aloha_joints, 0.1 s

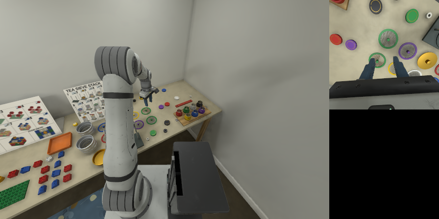R joints 92 31 98 0 52 -62, 39 -550 178, 0 0 -100, 50 86 0, 44. Torso joints 485. Base. Head -90 46. Camera -77 69 738, -1 -70 -72, -100 1 0
[1.609, 0.534, 1.705, -0.002, 0.902, -1.081, 0.40, 0.485, 0.000, 0.000, 0.000, -1.579, 0.799]

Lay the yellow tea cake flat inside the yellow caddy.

[1.502, 0.523, 1.723, 0.003, 0.899, -1.064, 0.40, 0.485, 0.000, 0.000, 0.001, -1.577, 0.799]
